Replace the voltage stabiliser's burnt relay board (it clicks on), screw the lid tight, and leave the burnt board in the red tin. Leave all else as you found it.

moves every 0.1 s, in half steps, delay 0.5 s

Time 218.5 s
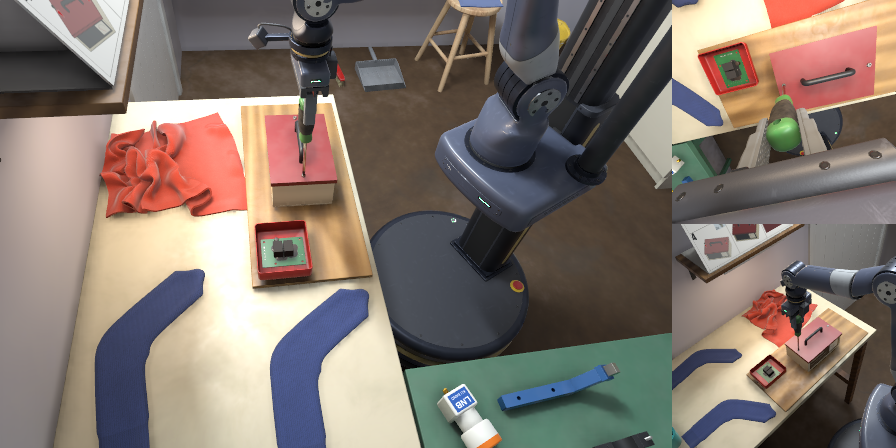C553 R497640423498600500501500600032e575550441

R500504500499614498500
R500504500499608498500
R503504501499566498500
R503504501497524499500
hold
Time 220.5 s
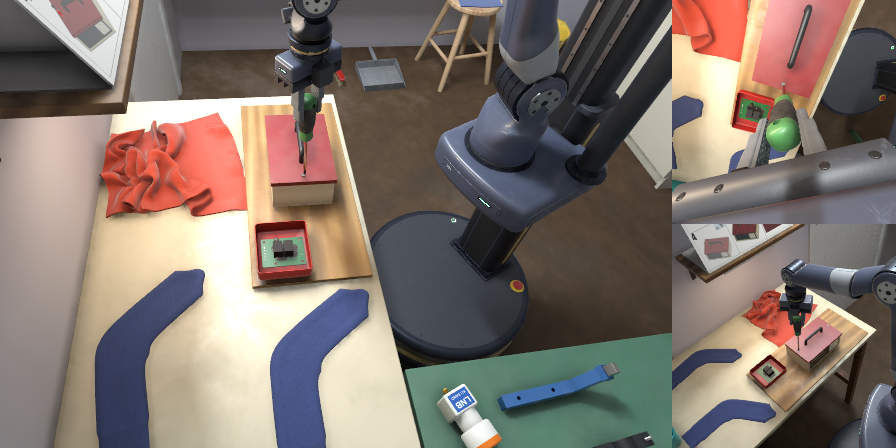C553 R497639423499600500557501582032e575550441

R502498503500386500500
R501500502500386500500
R498498501500388500500
R498498501502388499500
R499498503500386500500
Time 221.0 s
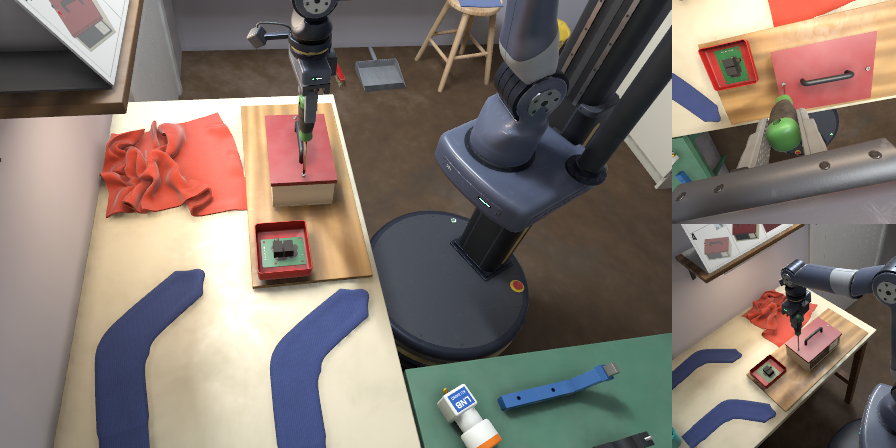C553 R497639424498600500455499589032e575550441

R500500500500386500500
R500500500501386502500
R500498500501388502500
R500498500500388500500
R500500500500386500500
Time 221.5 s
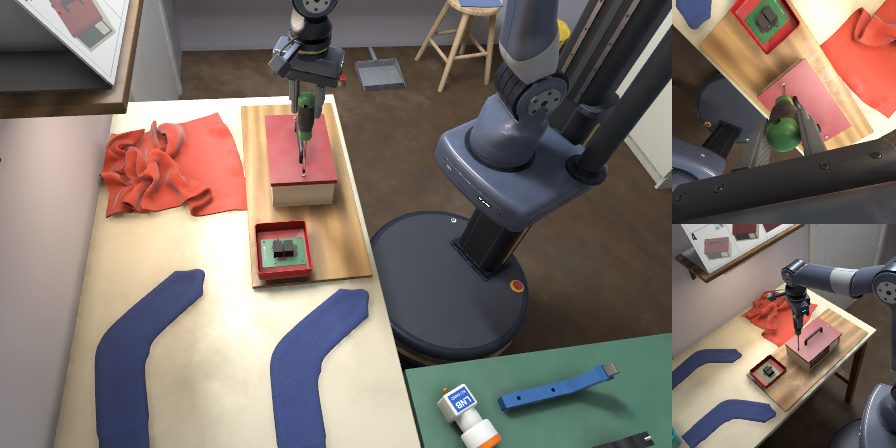C553 R497639424498600500400498501032e575550441

R500502500500388500500
R500502500500396500500
R500504500500434500500
R500506500500484500500
R500506500500544500500
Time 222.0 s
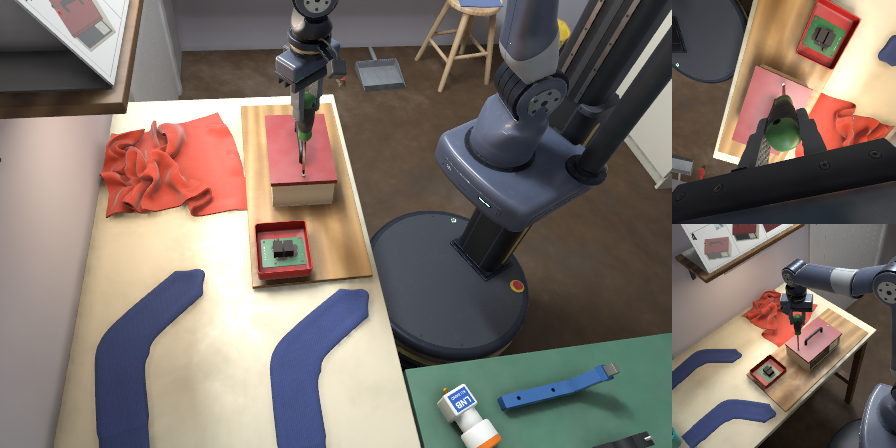C553 R497639424497600499452498412032e575550441

R501504502498590501500
R503504501498610501500
R503504501498616501500
R501504502498616501500
R501504502498616501500
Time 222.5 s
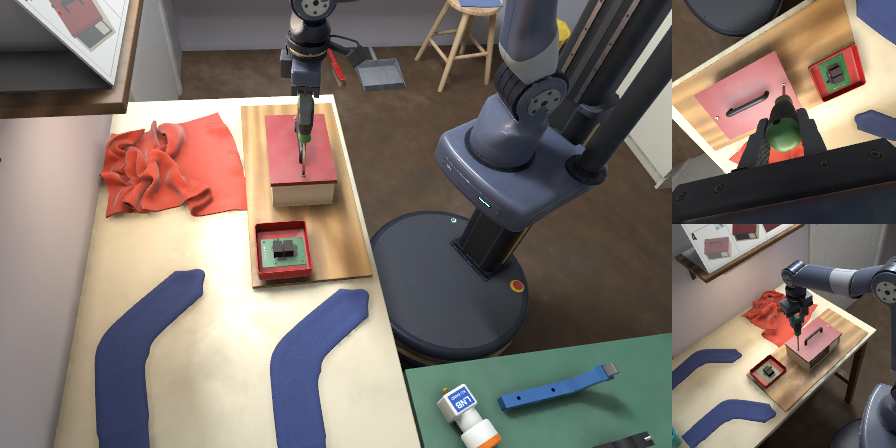C553 R496640423498600500486499401032e574551441

R501504502498614501500
R503504501498614501500
R503504501498614501500
R503506501500616500500
R502504499500614500500
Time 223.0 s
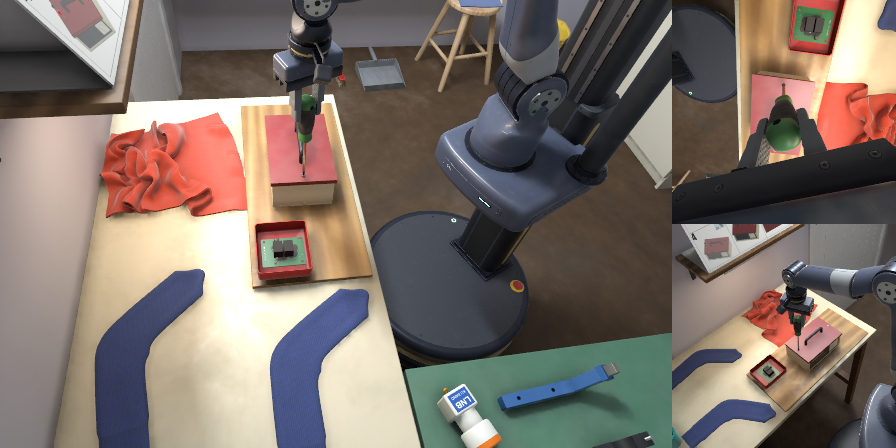C553 R497640424498600500406498465032e575550441

R503504501500614500500
R503506501500616500500
R503506501498616501500
R502504499500614500500
R500504500499616498500
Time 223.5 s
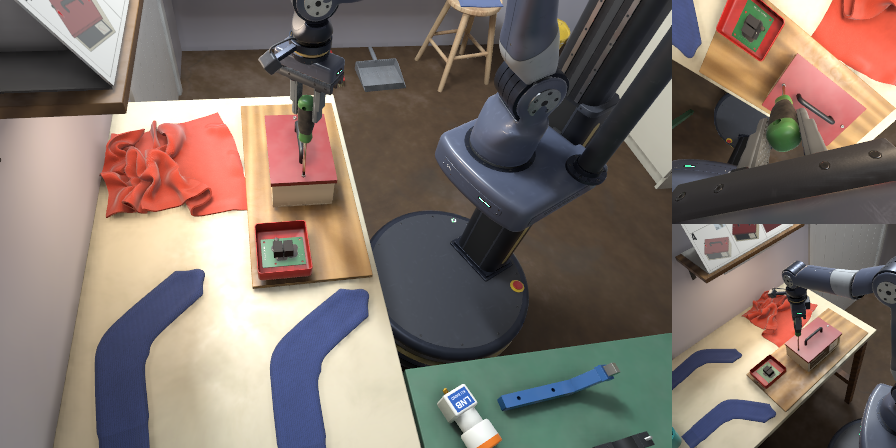C553 R497640424498600500424498565032e575550441

R500506500499614498500
R503504501498614501500
R502504499500614500500
R500504500499616498500
R500506500499616498500
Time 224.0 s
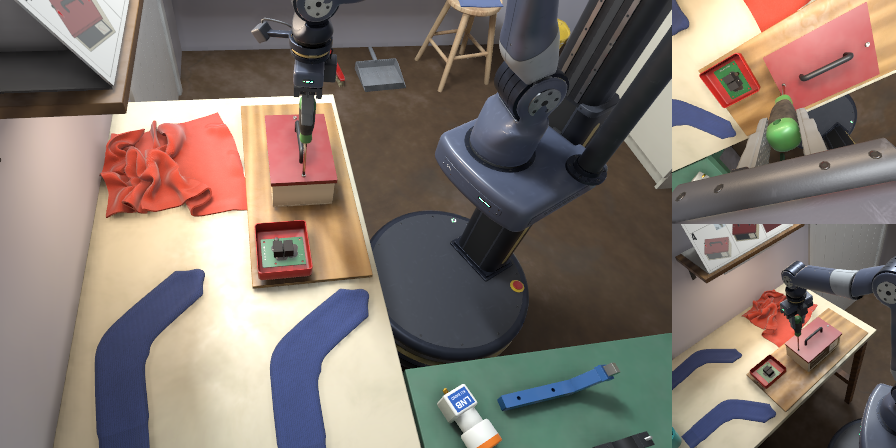C553 R497640423498600500523500597032e575550441

R501504502497608499500
R503504501500568500500
hold
R502504499499504498500
hold
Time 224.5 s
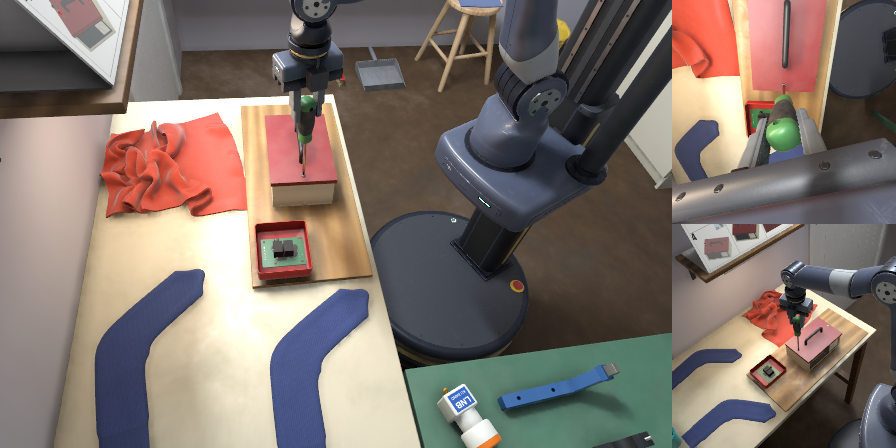C553 R497640423498600500596502526032e574551441

hold
R503496501
R503490501499492498500
R503490501499452498500
R503496501500410500500
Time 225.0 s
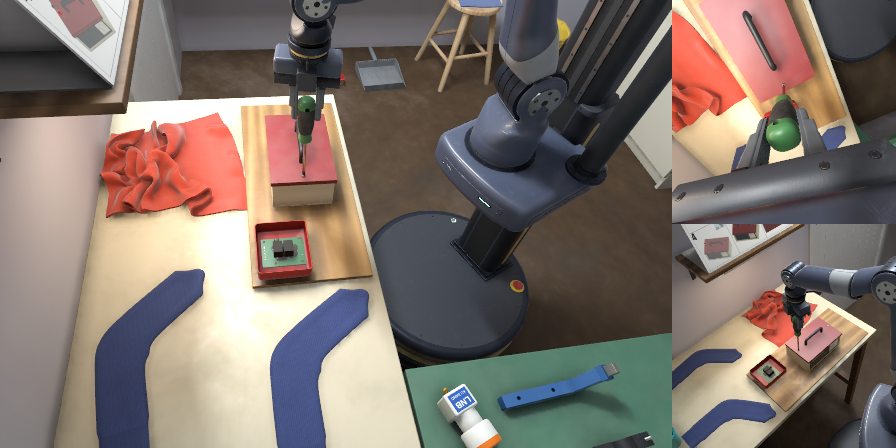C553 R497640423498600500600502497032e574551441

R504498502500390500500
R504498502500388500500
R502498503500388500500
R501498502500386500500
R501498502502388499500
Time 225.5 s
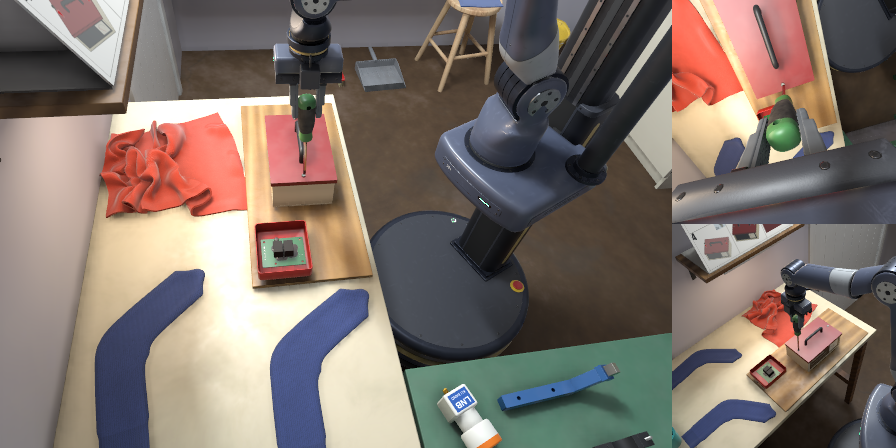C553 R497639423499600499595501532032e575550441

R501498502502386499500
R500500504500388500500
R500500504500388500500
R501498502500386500500
R500498500500386500500
